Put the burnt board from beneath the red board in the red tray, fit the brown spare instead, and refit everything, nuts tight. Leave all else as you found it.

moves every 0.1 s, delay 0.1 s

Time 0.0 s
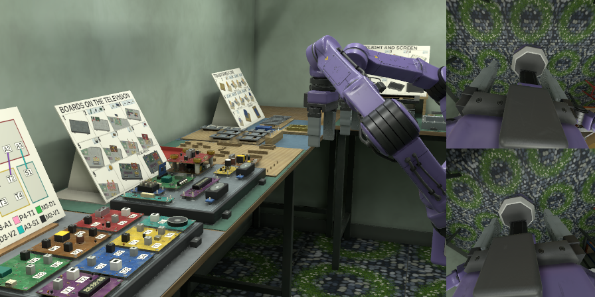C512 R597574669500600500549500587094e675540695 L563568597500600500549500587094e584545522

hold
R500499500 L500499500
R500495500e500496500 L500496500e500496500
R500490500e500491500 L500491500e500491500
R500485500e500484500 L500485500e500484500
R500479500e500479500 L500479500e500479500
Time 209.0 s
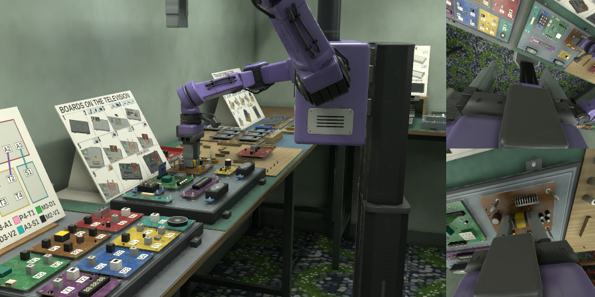C512 R476603679500600500533500594040e531538742 L475498583500600500512500599094e523474522

R500467500e501490503
R501456504500500500496
R507457522
R514466544500499500495
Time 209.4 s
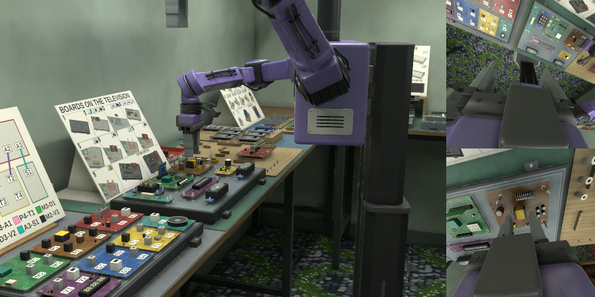C512 R476594679500600500533500594036e531536743 L475498583500600500512500599094e523474522

R521480565e555487530
R525491576500499500497e565491529
R526503578
R524514573
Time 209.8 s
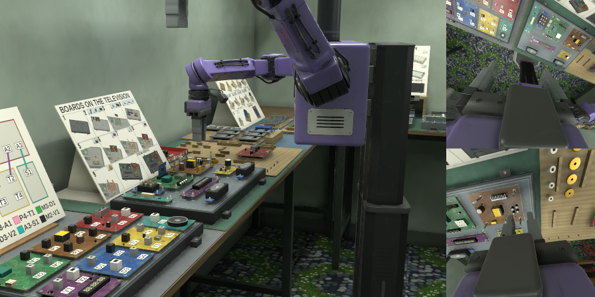C512 R482587698499600500532501595028e545531751 L475498583500600500512500599094e523474522

R518529555
R512540535
R506541517
R502534508
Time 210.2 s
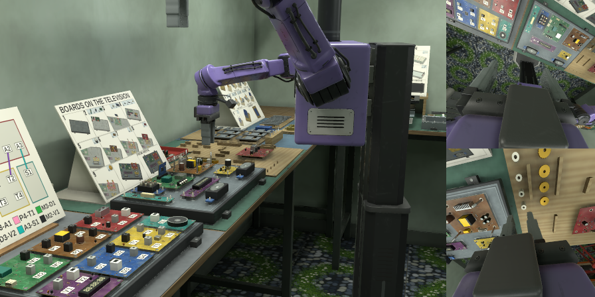C512 R488595715500600500532501595028e561529755 L475497583500600500512500599094e523474522

R500521502
hold
hold
hold
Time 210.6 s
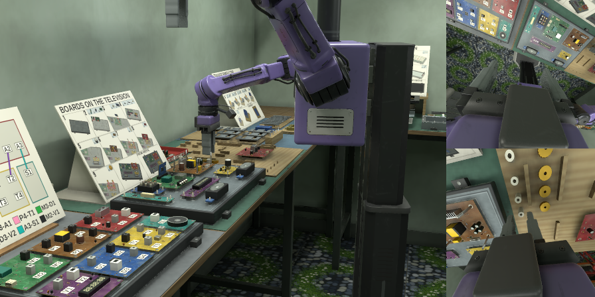C512 R488602716500600500532500595028e561531755 L475498583500600500512500599094e523474522

hold
R501507500
R501515500
R502521500
R502522500
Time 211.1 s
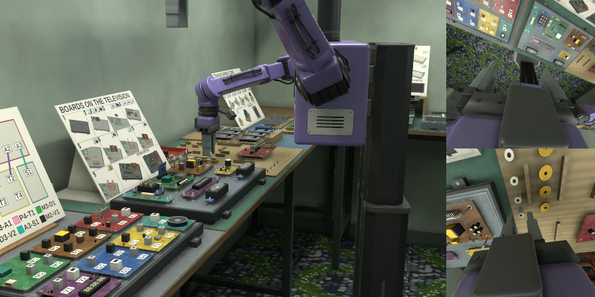C512 R488604716500600500532500595028e561531755 L475498583500600500512500599094e523474522

R502516500
R501509500500500500472
hold
hold
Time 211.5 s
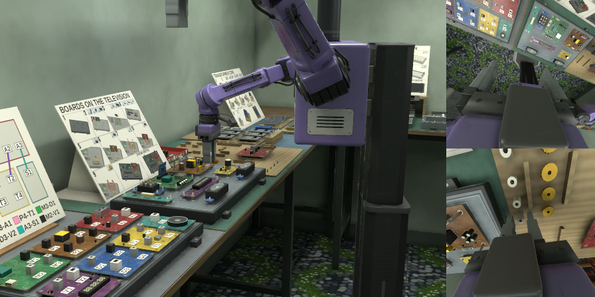C512 R489610716500600500532500595026e560532755 L475498583500600500512500599094e523474522

hold
R500499500
R500492500
R500482500
R500467500
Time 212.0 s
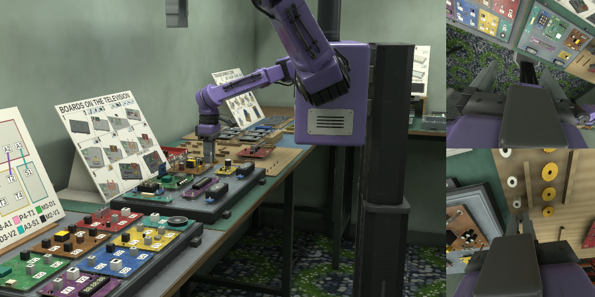C512 R489610716500600500532500595013e560532755 L475498583500600500512500599094e523474522

R500454499
R500444496
R499442490
R496454468e481498496
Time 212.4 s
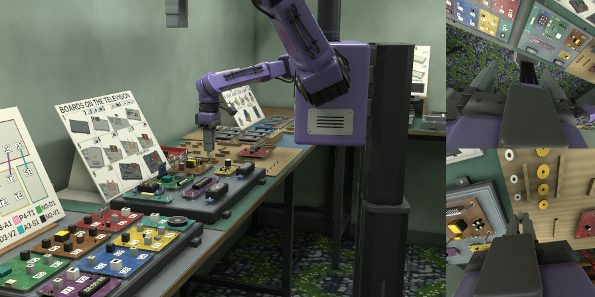C512 R489597716499600500532500595013e562529755 L475498583500600500512500599094e523474522

R493470445e462504492
R490486425e445510486
R489495416e436511479
R489499413
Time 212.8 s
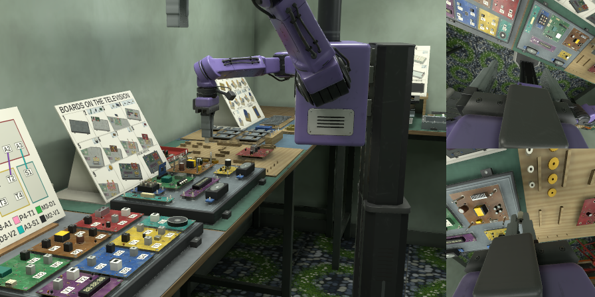C512 R487585703500600500532500595013e553529754 L475497584500600500512500599094e523474522

R490499413
R491499420e438503463
R492500430e447502463
R494504448e463505471
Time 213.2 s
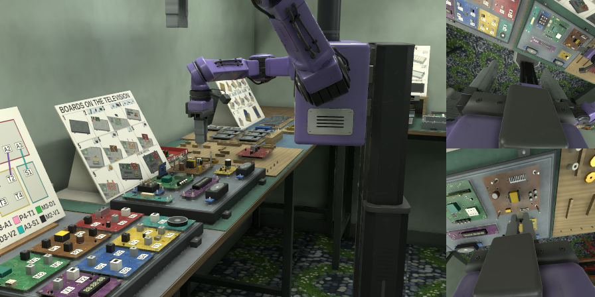C512 R483585676500600501532499595013e532531744 L475498583500600500512500599094e523474522

R496507466
R498507483
R499505493
hold
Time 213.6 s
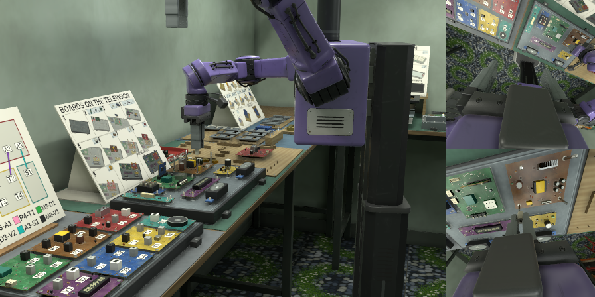C512 R482587662500600500532500595013e522532736 L474498583500600500512500599094e523474522

hold
hold
R501503499
R501506499
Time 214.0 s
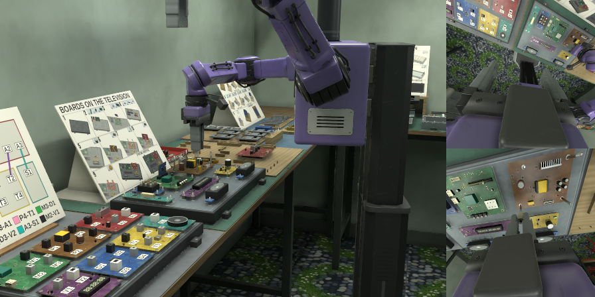C512 R481587662500600500532500595013e521533736 L475498583500600500512500599094e523474522

R501509499
R501509500
R501509500
R500508500
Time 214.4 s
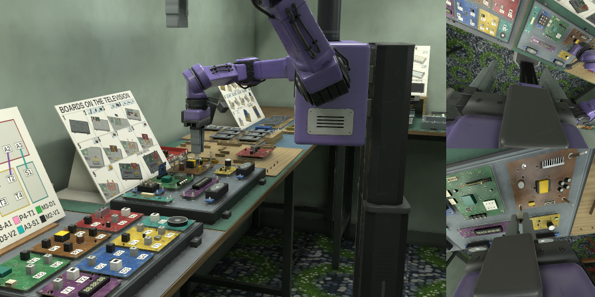C512 R482590662500600500532500595013e521534736 L475498583500600500512500599094e523474522

hold
R500503500
hold
hold
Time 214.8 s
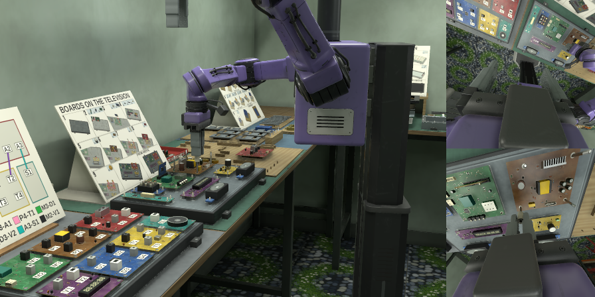C512 R482592662500600500532500595013e521535736 L475498583500600500512500599094e523474522

hold
R500505500
R500512500
R500519500e501513498
R500523500
R500522500
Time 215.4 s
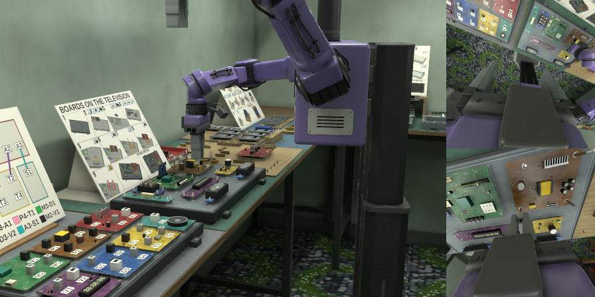C512 R482594662500600500532500595013e522536735 L475498583500600500512500599094e523474522

R500517500
R500510500
hold
R500502500
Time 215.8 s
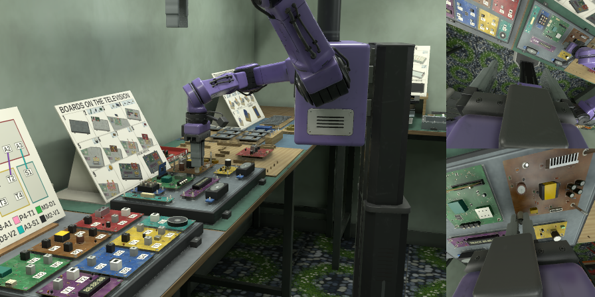C512 R482600662500600500532500595013e522539735 L475497583500600500512500599094e523474522

hold
hold
R500501500500500500513
hold
hold
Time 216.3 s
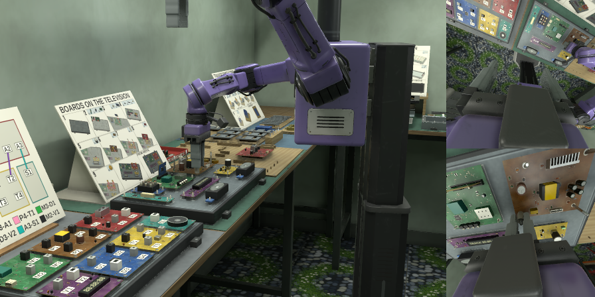C512 R482601662500600500532500595026e522539735 L475498583500600500512500599094e523474522

hold
R501495500
R501488500
R500475502
R500461506e502481506
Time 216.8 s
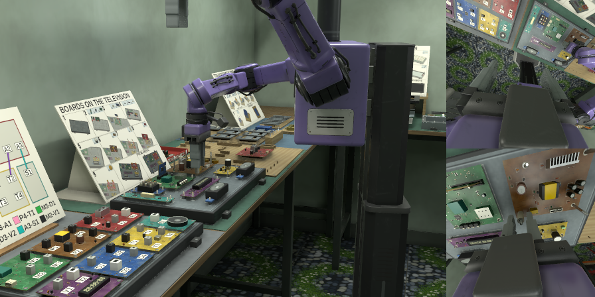C512 R482600662500600500532500595026e522539735 L475498583500600500512500599094e523474522

R499458522e512481514
R498468546e529486526
R497483569e545491535
R497493583e555494537
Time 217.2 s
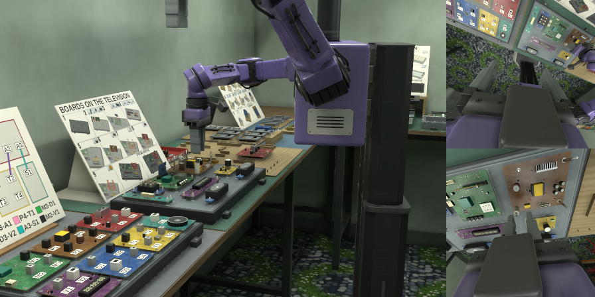C512 R482588667500600500532500595026e525533739 L474498583500600500512500599094e523474522

R498498588e558493534
R497499589e557494528
R498504587
R497510583
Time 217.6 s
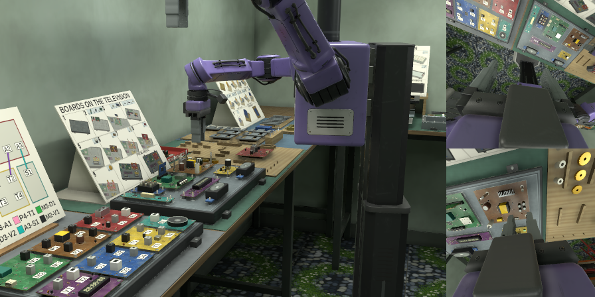C512 R481587693500600499532501595026e543531750 L475498584500600500512500599094e523474522

R498522569
R498535548
R500541527
R500538512
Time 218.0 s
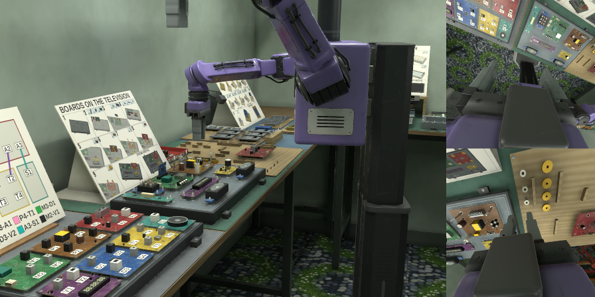C512 R480592716500600499532501595026e555530754 L475497584500600500512500599094e523474522

R500527504
hold
hold
R500502500
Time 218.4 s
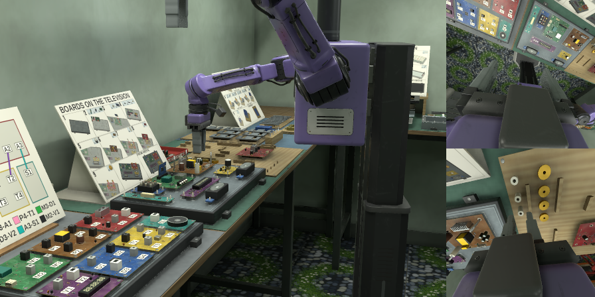C512 R480602719500600500532500595026e555532754 L475498583500600500512500599094e523474522

hold
hold
hold
R501508500
R501515500
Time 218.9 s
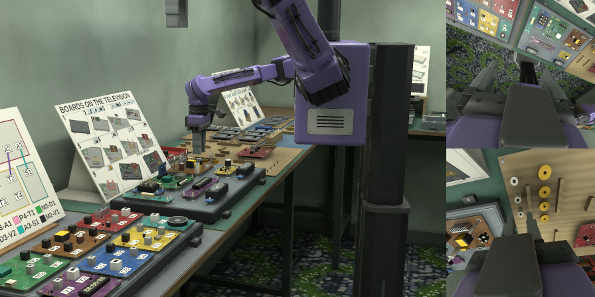C512 R480602719500600500532500595026e555532754 L475498583500600500512500599094e523474522

R501521500
R500522500e497509498
R500516500
R500509500500500500474
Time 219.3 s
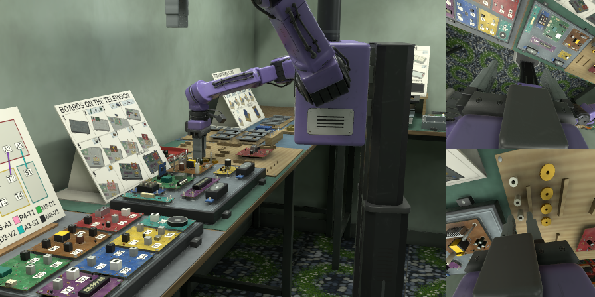C512 R480608719500600500532500595026e554534754 L475498583500600500512500599094e523474522

hold
hold
hold
R500499499
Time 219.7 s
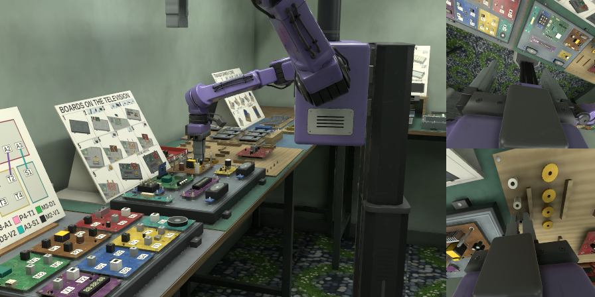C512 R480610719500600500532500595013e554535753 L475498583500600500512500599094e523474522

R501491499
R501480500
R500463500
R499449499
R497441492
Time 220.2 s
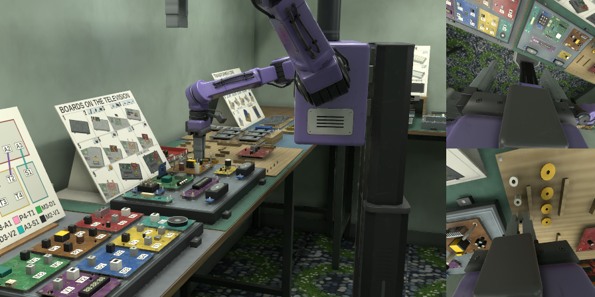C512 R480605719500600500532500595013e555533754 L475498583500600500512500599094e523474522

R493441481
R485457459e469499491
R476475437
R470491420
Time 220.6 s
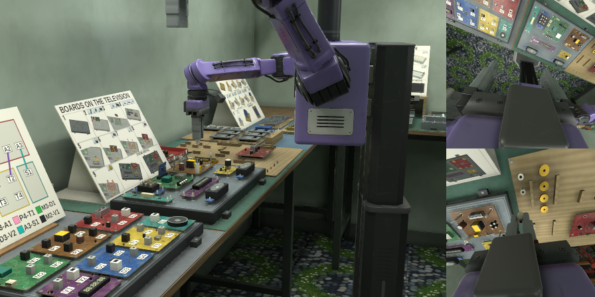C512 R478587714499600500532500595013e553530753 L475497584500600500512500599094e523474522

R468497413
R469499417e436506461
R473500426e444505460
R480504444e460505468
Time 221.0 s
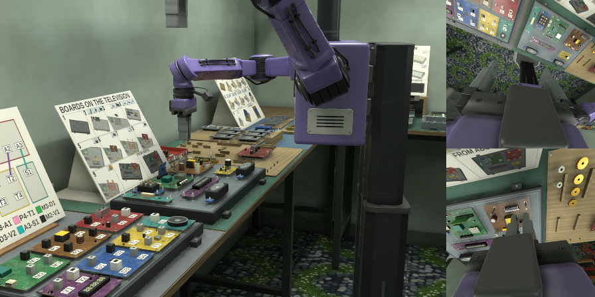C512 R469585689501600500532499595013e532531744 L474498583500600500512500599094e523474522

R487507463e474504477
R493507481e487505487
hold
R499502497
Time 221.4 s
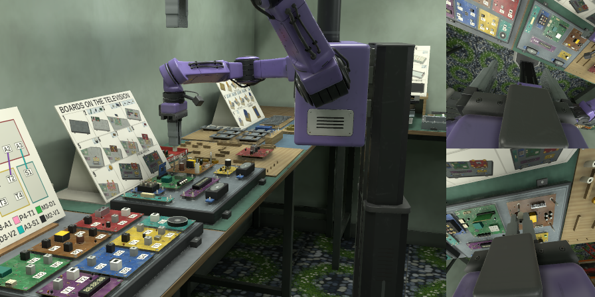C512 R463587675500600500532499595013e521533735 L475498583500600500512500599094e523474522

hold
hold
hold
hold
R500503501
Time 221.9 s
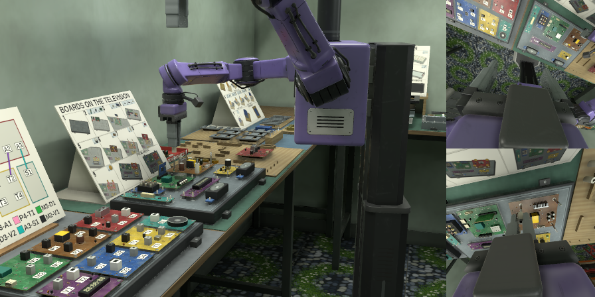C512 R463587674500600500532500595013e521534735 L475498583500600500512500599094e523474522

R500506501
R500509501
R500509500
R500509500
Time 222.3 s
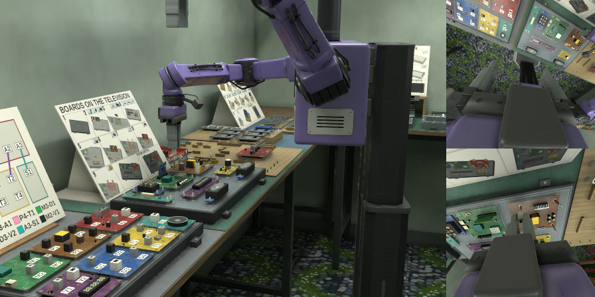C512 R463589674500600500532500595013e521534735 L475498583500600500512500599094e523474522

R500508500
hold
hold
hold
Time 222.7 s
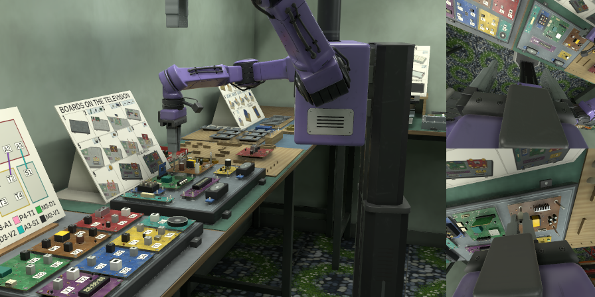C512 R463591674500600500532500595013e521535735 L475498583500600500512500599094e523474522

hold
R501506500
R501512500
R501520500
R500523500e501512498
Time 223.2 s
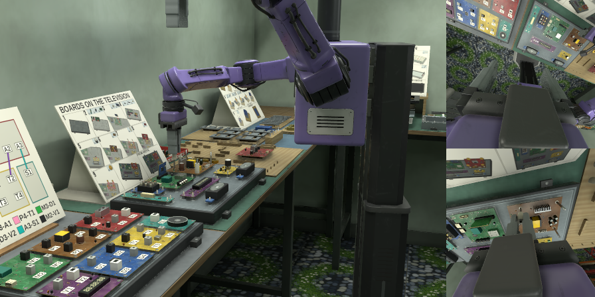C512 R463594674500600500532500595013e521536735 L475498583500600500512500599094e523474522

R500522500e501512498
R500517500e501511498
R500510500
R500505500
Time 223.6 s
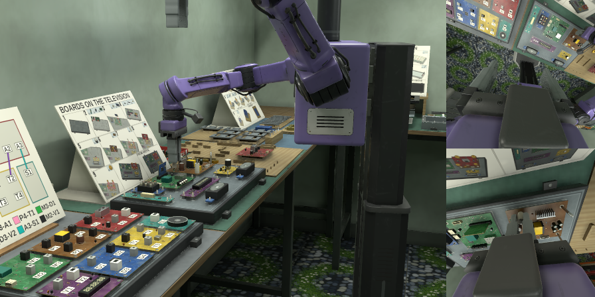C512 R463600674500600500532500595013e521539734 L475498583500600500512500599094e523474522

hold
hold
hold
R500501500500500500513
hold
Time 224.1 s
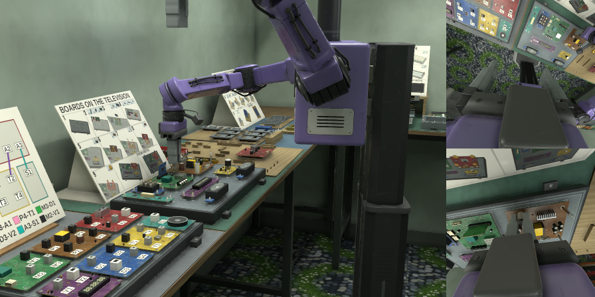C512 R463601674500600500532500595013e521540734 L475498583500600500512500599094e523474522

hold
hold
R500498500
R500490500
R500480501
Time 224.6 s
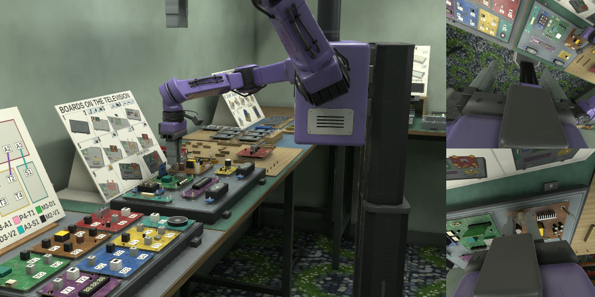C512 R463601674500600500532500595026e521540734 L475498583500600500512500599094e523474522

R500465508
R500456519e508480512
R500463543e520483521
R501477566e532490528
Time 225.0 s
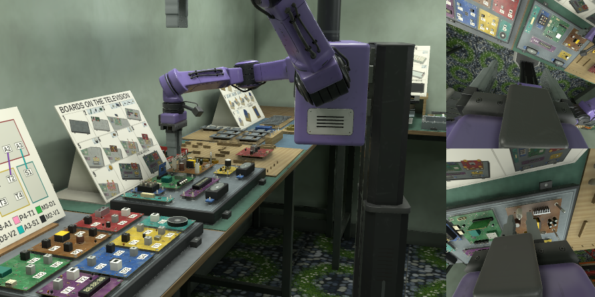C512 R463592676500600500532500595026e522535736 L474498583500600500512500599094e523474522

R501491585e542495532
R501498593e545499530
R501504594
R501511588
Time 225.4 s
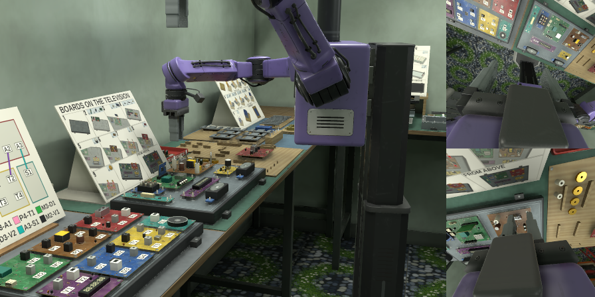C512 R463587698499600500532500595026e533533745 L475497583500600500512500599094e523474522

R501526568
R500539546
R501543524e506513501
R500537510
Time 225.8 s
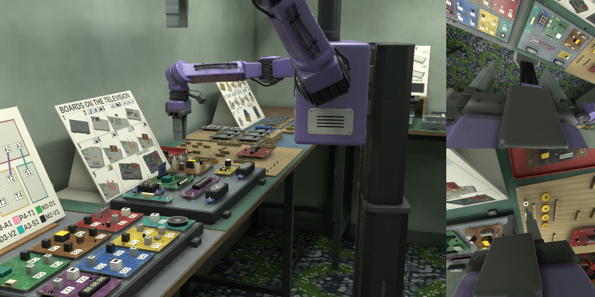C512 R464593722500600499532500595026e543533750 L475497583500600500512500599094e523474522

R500524503
R500512500
hold
hold
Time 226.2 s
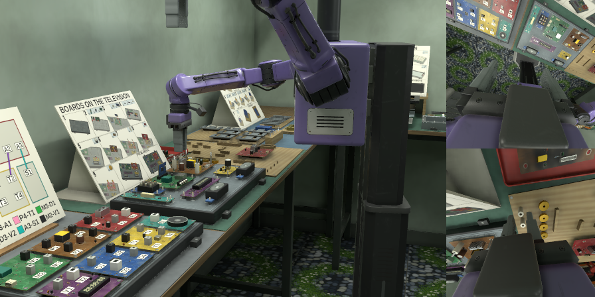C512 R463602725500600500532500595026e543537749 L475498583500600500512500599094e523474522

hold
hold
R501507500
R501514499
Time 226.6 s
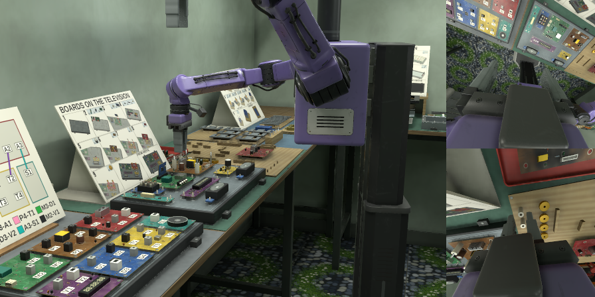C512 R464603725500600500532500595026e543537749 L475498583500600500512500599094e523474522

R502521499
R501522499
R501516500
R501509500500500500474
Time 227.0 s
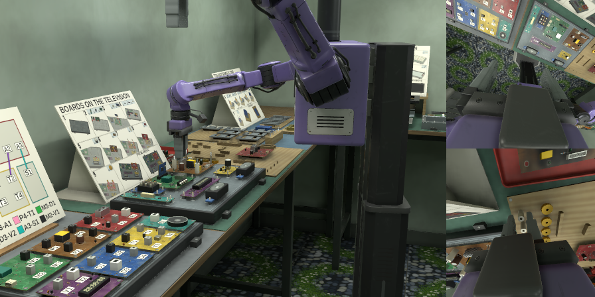C512 R464608724500600500532500595026e543538749 L475498583500600500512500599094e523474522

hold
hold
hold
R500499500
R500492500
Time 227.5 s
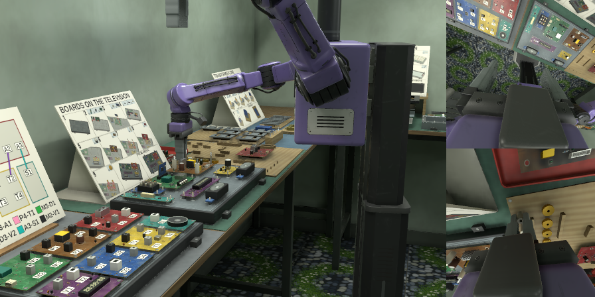C512 R464610724500600500532500595013e543538749 L475498583500600500512500599094e523474522

R500482500
R500466500e503492503
R500452499e502488503
R501442495e502486503
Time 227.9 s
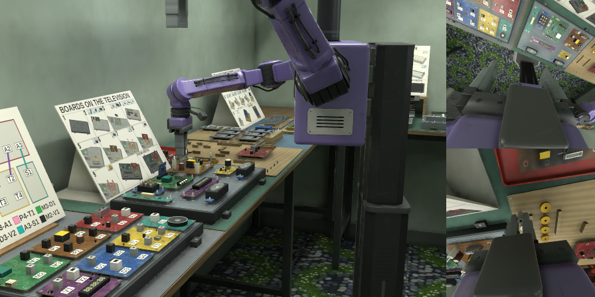C512 R464604724500600500532500595013e543537749 L475498584500600500512500599094e523474522

R503441487
R508454465
R513472443
R517488431e484498493
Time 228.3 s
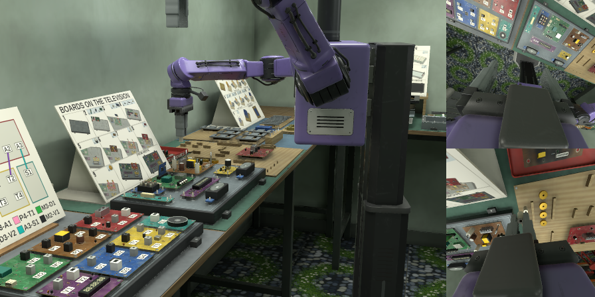C512 R465587719499600500532500595013e544532750 L475497584500600500512500599094e523474522

R516496433e482503491
R513503448e486504493
R509507465
R505508482
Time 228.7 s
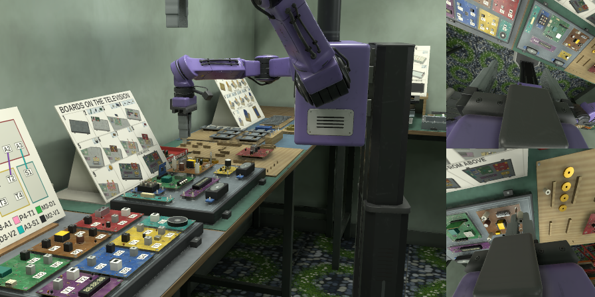C512 R470586699500600501532499595013e539532748 L475498583500600500512500599094e523474522

hold
hold
hold
hold
R501503500
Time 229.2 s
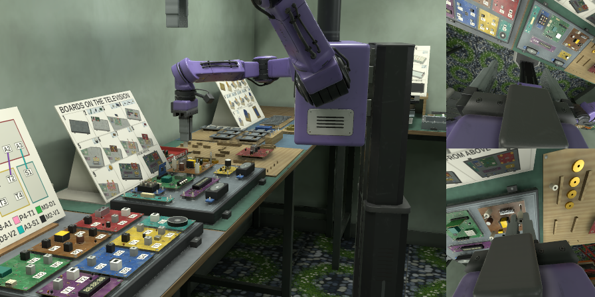C512 R471587696500600500532500595013e537533747 L475498583500600500512500599094e523474522

R501506500
R501509500
R500509500
R500509500
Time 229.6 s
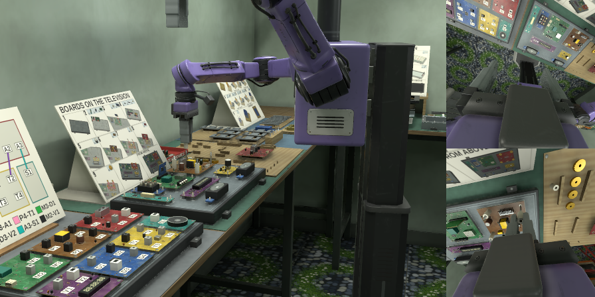C512 R471589696500600500532500595013e537533747 L475498583500600500512500599094e523474522

R500508500
hold
hold
hold
